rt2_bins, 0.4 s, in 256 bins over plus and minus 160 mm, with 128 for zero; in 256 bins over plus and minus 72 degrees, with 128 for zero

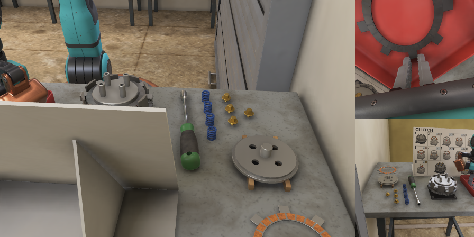R 615 -5 17, 0 0 -100, -82 58 0, 13. Camera 1064 285 391, -79 2 -61, 3 100 0

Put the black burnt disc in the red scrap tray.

0 128 128 128 128 128 128 198
